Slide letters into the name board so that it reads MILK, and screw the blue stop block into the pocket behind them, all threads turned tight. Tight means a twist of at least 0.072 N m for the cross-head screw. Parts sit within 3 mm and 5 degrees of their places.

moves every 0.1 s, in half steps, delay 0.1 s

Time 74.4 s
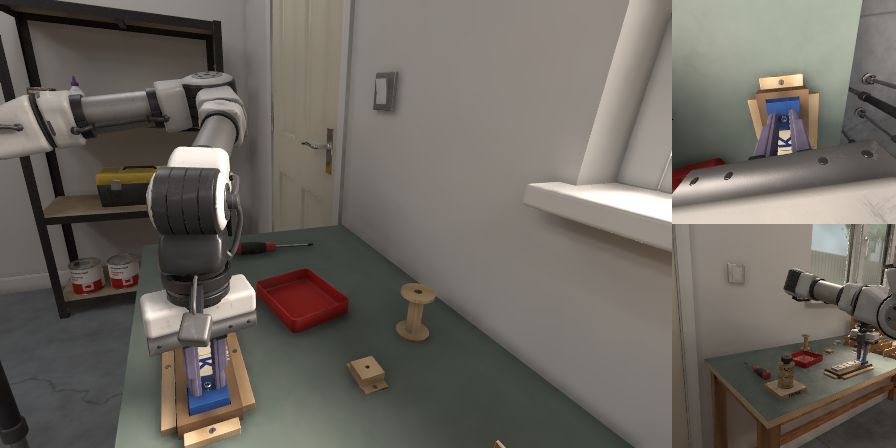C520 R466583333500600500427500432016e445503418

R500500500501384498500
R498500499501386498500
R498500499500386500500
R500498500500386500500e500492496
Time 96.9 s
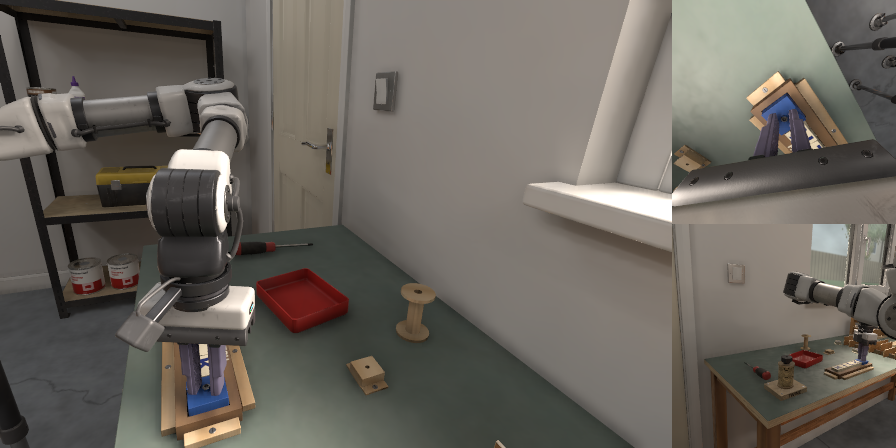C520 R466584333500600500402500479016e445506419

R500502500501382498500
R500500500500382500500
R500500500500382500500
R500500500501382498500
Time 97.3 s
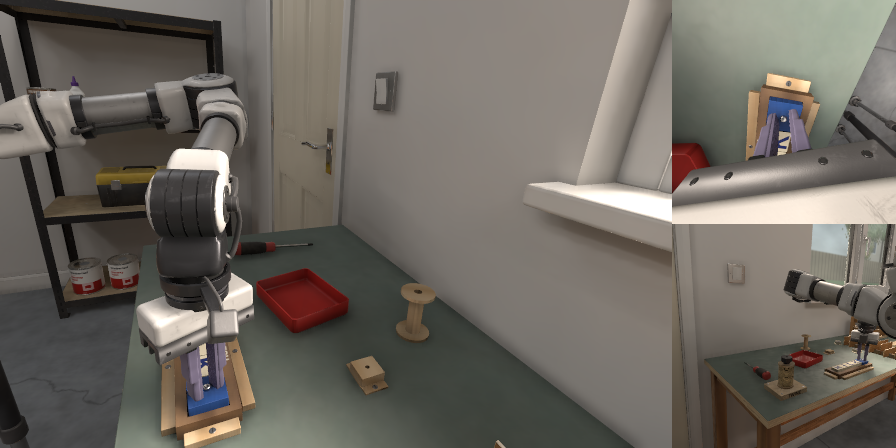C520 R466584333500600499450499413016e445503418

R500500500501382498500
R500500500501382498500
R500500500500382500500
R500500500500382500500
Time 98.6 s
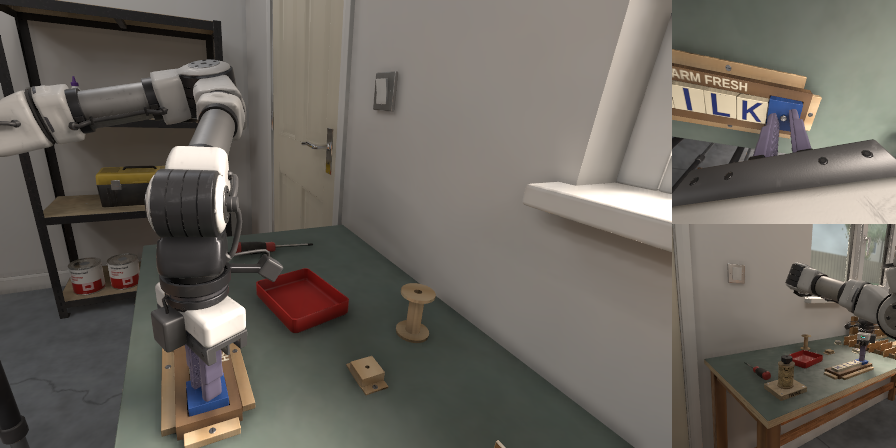C520 R466584333500600500575500434008e445499416

hold
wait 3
R500500500498526499500
R500500500498554499500
R500500500500582500500
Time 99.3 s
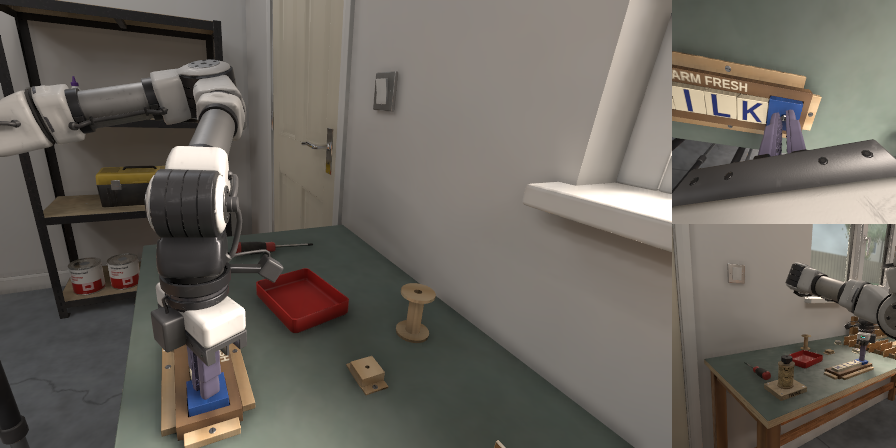C520 R466584333500600500566500425008e445499417

R502500501500602500500
R502500501500612500500
R500500500499614502500
R500500500499614502500
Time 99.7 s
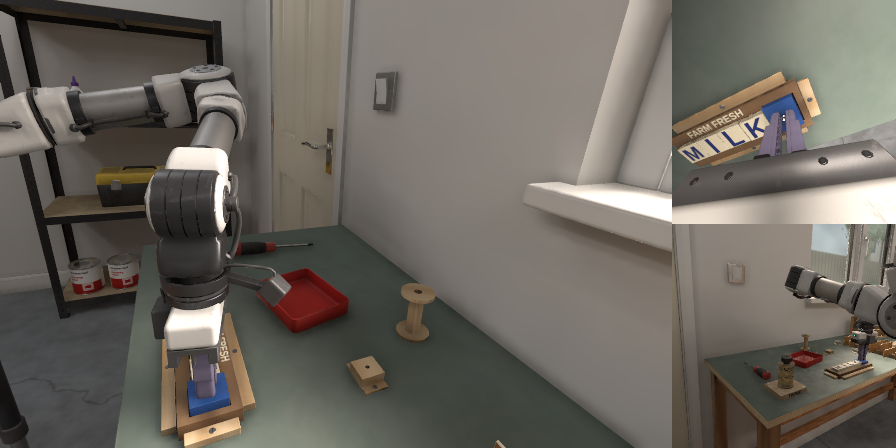C520 R466584333500600500501500400008e445502417

R500500500499616502500
R500500500499616502500
R500500500499614502500
R500500500499614502500
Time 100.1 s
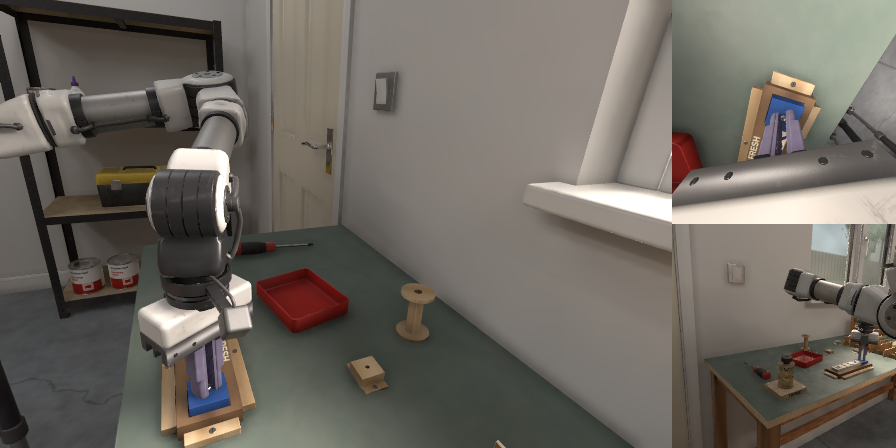C520 R466584333500600500428500431008e445504418

R500500500499616502500
R500500500499616502500
R500500500499614502500
R498500499499614502500e501516503
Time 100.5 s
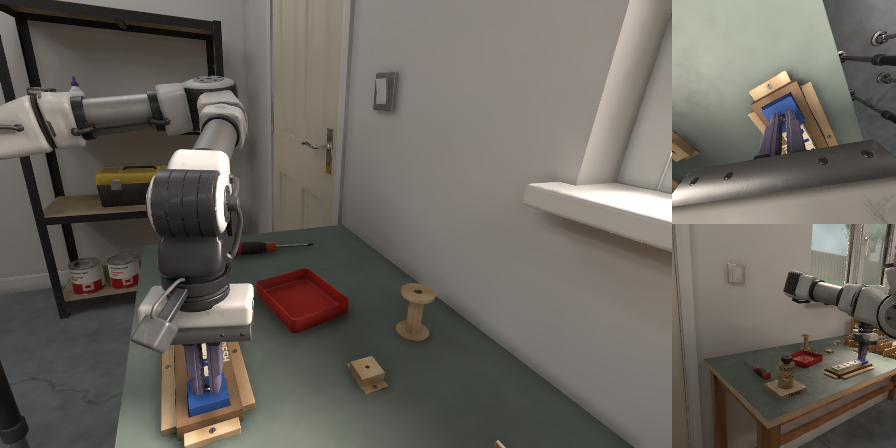C520 R466584333500600500400500505008e445506419

R498500499499616502500
R500500500499616502500
R500500500499616502500
R500500500499614502500
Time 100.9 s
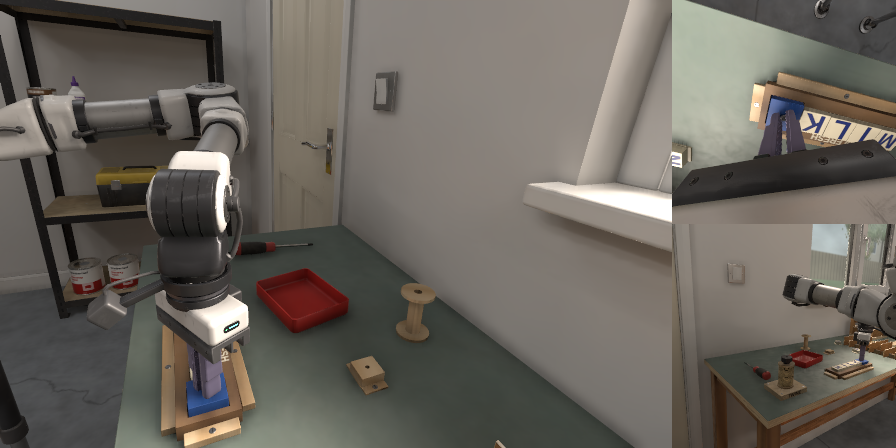C520 R466584333500600500436500576008e445508419

R500500500502614501500
R500500500502616501500
R500500500501616503500
R498500499501616503500
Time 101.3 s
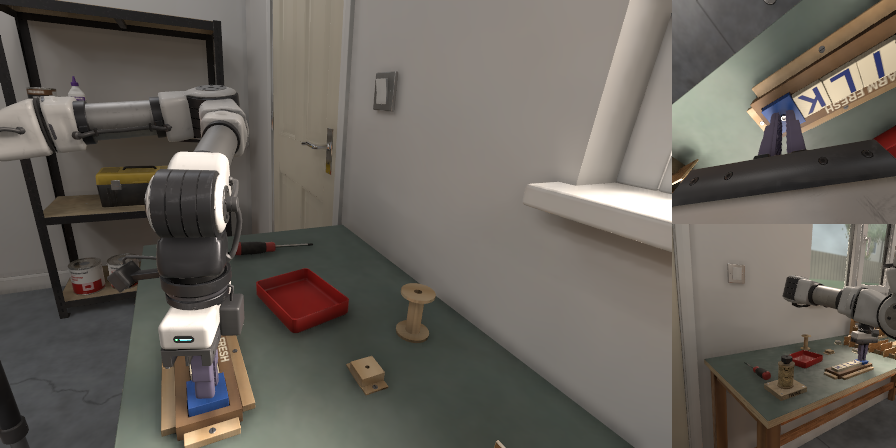C520 R466584333501600500512500599008e445509419

R500500500499616502500
R500500500500616500500
R500500500500606500500
R499500502500570500500
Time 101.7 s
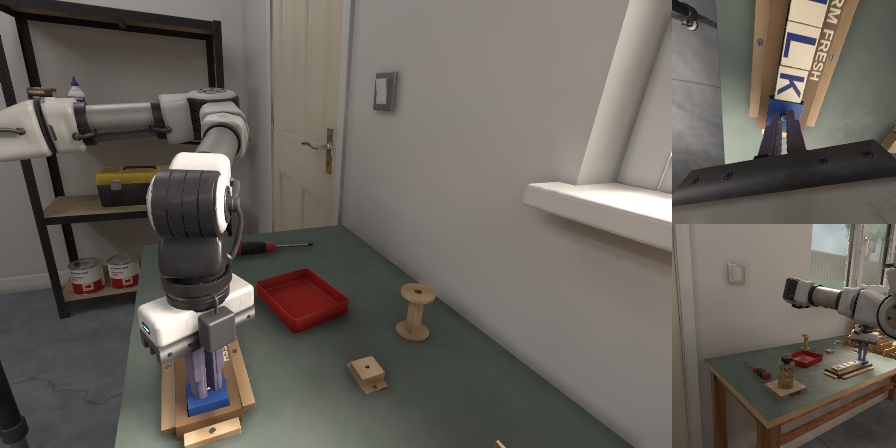C520 R466584333500600500580500560008e445510419

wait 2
R500500500
R500500500500500500510
R500500500500500500508
hold
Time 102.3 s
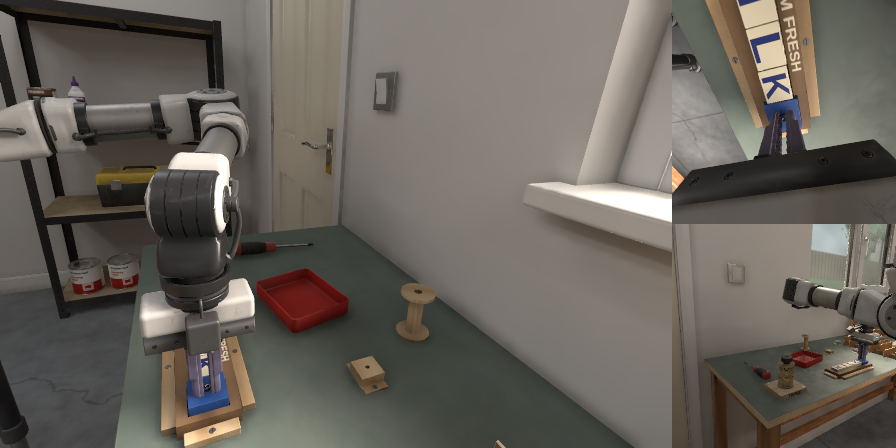C520 R466584333500600500591500542008e445510419

hold
hold
hold
hold
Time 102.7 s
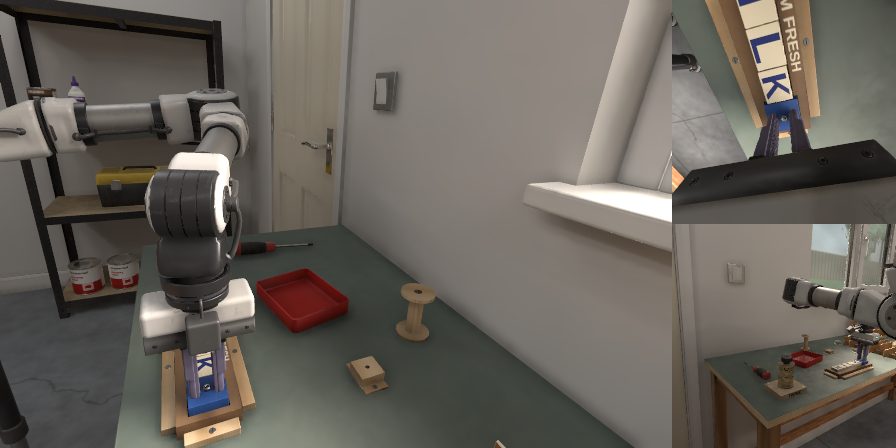C520 R466584333500600500591500542016e445510419

hold
R500482504500500500540
R497466514
R494466542498496499500
R490478570495490497500
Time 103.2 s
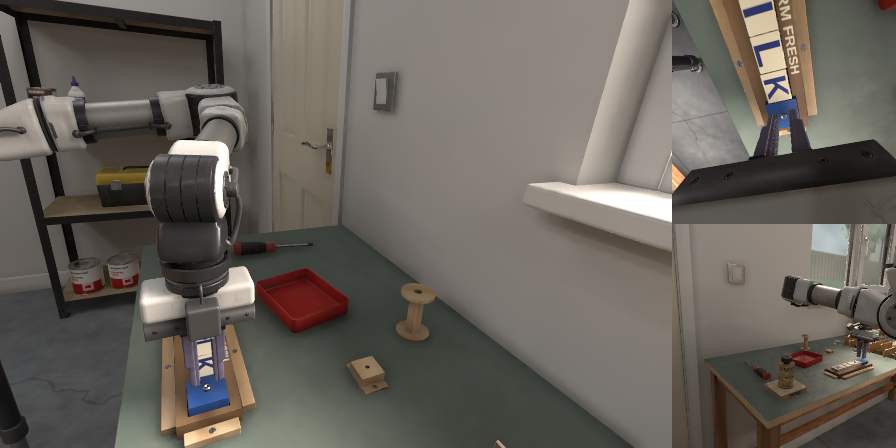C520 R465579336501600500591500542016e443507423

R492488591489476494500
R496490597486462492500e412510605
R499492599483454489500
R504492602482452486500
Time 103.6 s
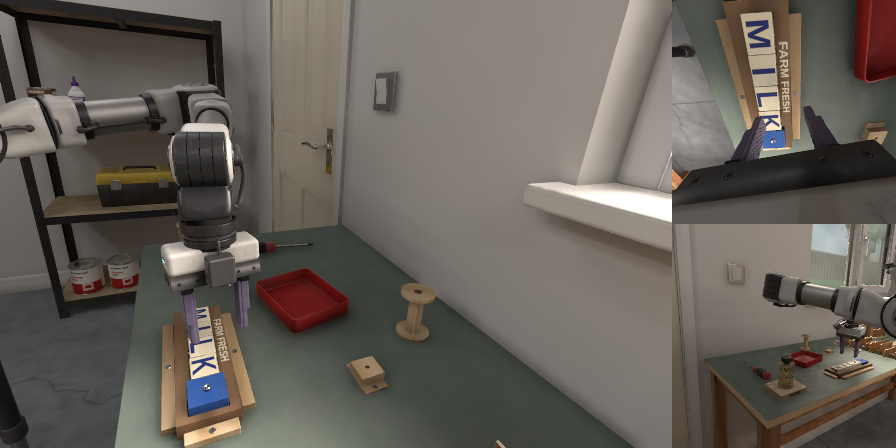C520 R464577356507599491578500562056e426508444

R508492608484450483500
R510490614487450482500
R508488622487450482500
R508486629488450480500
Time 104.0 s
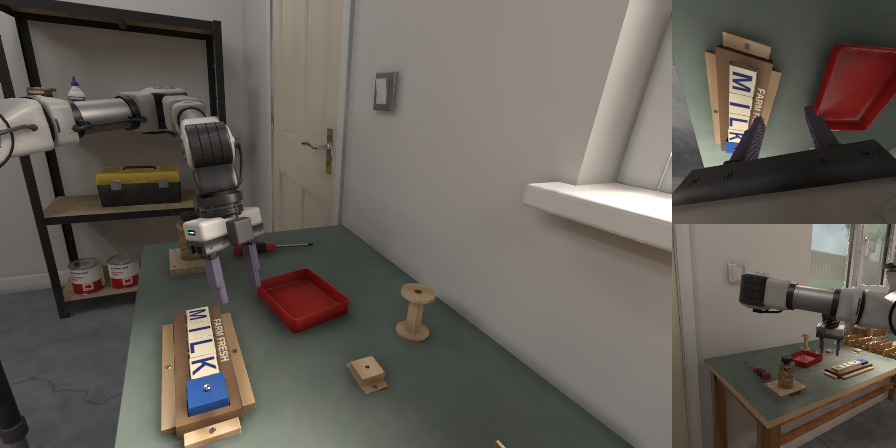C520 R466574379524596486551500586056e399510460

R506486633491452479500
R504486633494454481500e368518527
R500486636497456480500e374522515
R497486637497456480500
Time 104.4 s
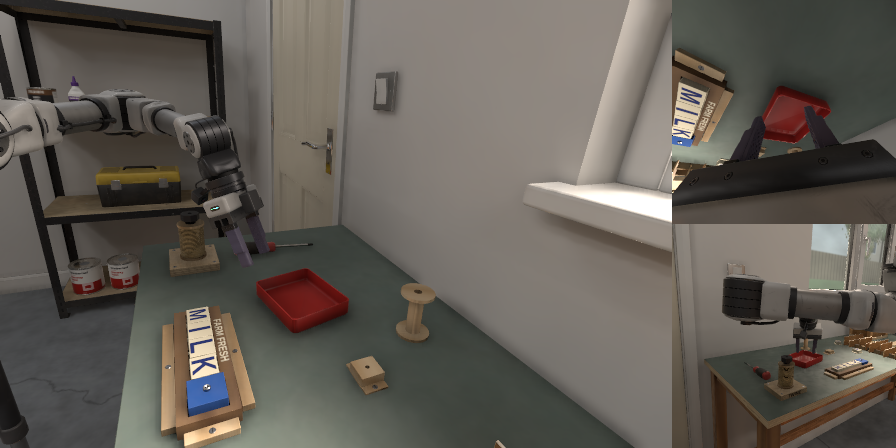C520 R467571407541591491520500598056e371514466

R492486638499458481500
R486488637500462482500
R477496633501468485500
R469502622501474489500
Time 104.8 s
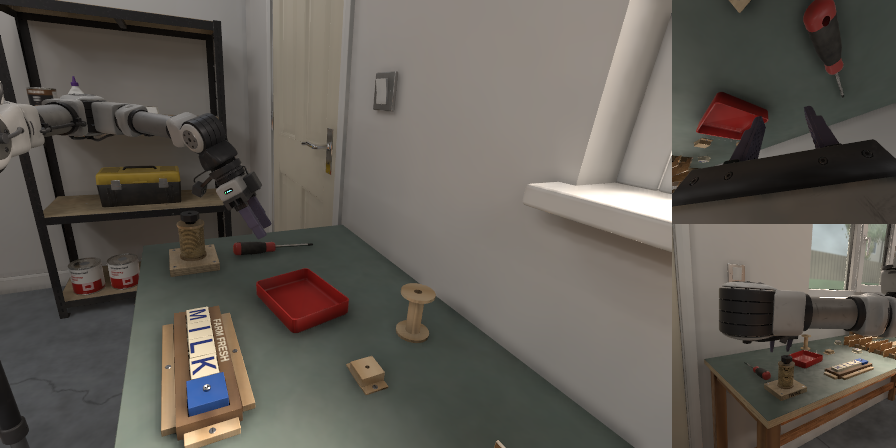C520 R465569435553585504493500600056e349517465

R470512590501484494500
R476518558
R489516526501498498500e479520493
R495506509
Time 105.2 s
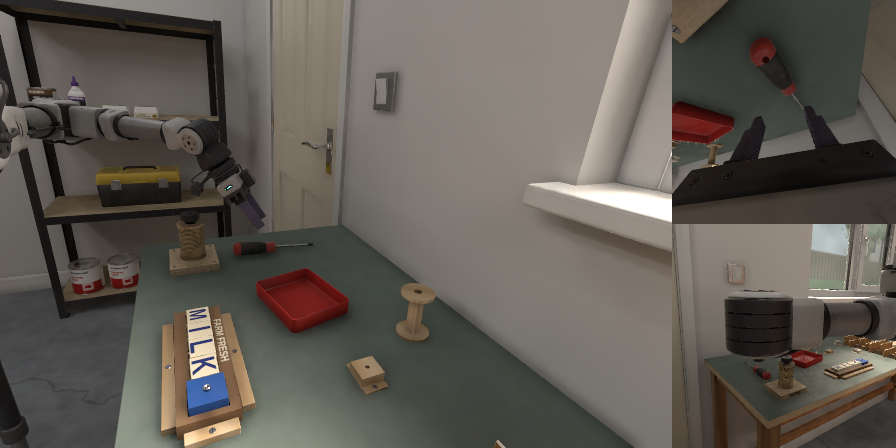C520 R460572449555583508486500599056e339520462

hold
hold
hold
R500522500
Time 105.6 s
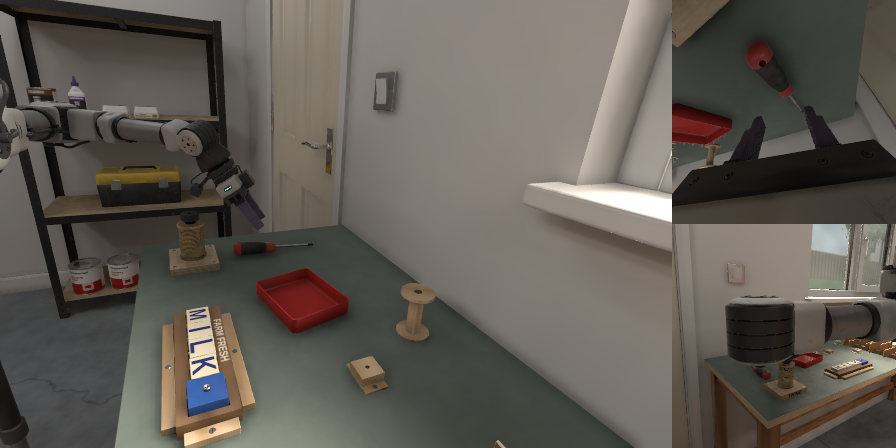C520 R460572449556583508486500599056e339521462

R498544499
R498558499
R498560499499500502500
R498554499
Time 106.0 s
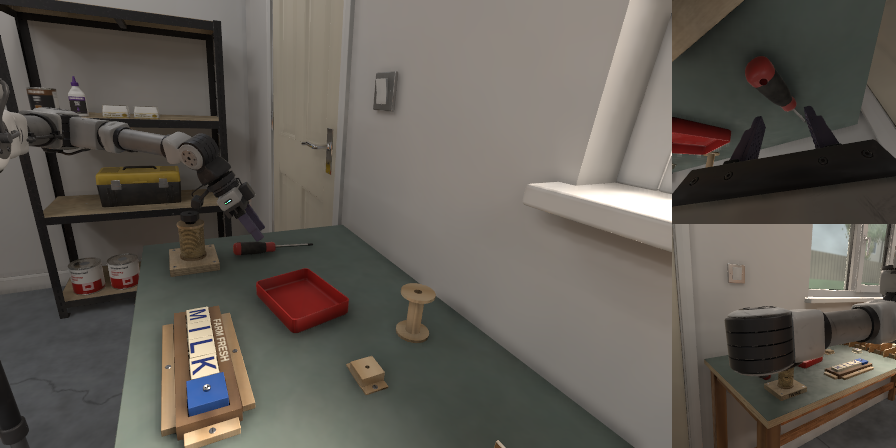C520 R459582449555583508486500599056e339526462

R499542497
R500530500
R500520500
R500510500e499514497
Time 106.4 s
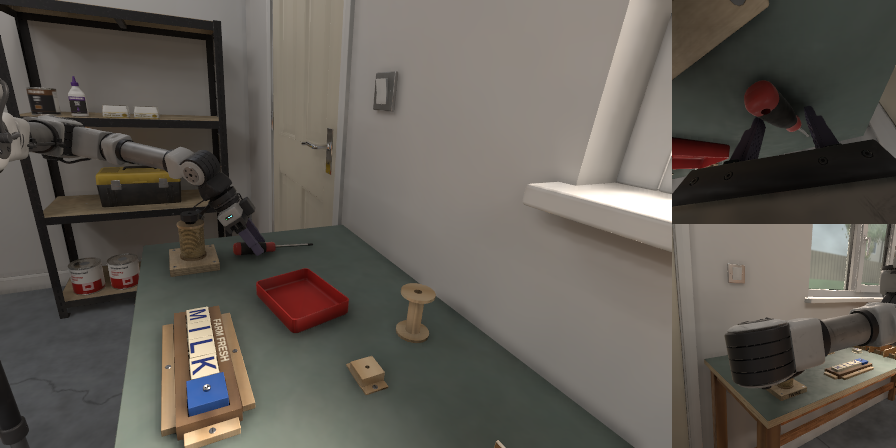C520 R459589449555583508486500599056e339530462

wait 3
R500500500
hold
hold
R500500500500500500460
R500500500500500500460
